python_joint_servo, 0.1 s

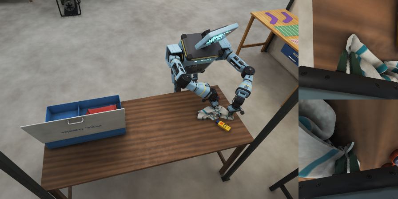R joints 120 9 -117 91 -90 47 -7, 487 50 21, 8 28 -96, -100 1 -8, 8. L joints 109 26 -99 71 -91 74 -134, 599 162 17, 0 -6 -100, 0 -100 6, 9. Torso joints 400. Base. Camera 1482 -876 1488, -63 18 -75, 25 97 3
right.servo_j([2.096, 0.153, -2.035, 1.589, -1.572, 0.821, -0.127])
right.gripper.move(0.008)
left.servo_j([1.900, 0.447, -1.722, 1.238, -1.580, 1.283, -2.345])
left.gripper.move(0.009)
torso.move(0.400)
base.move(0.000, 0.000, 0.000)

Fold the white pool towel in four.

right.servo_j([2.086, 0.149, -2.033, 1.567, -1.557, 0.827, -0.150])
right.gripper.move(0.004)
left.servo_j([1.896, 0.437, -1.723, 1.229, -1.580, 1.281, -2.346])
left.gripper.move(0.008)
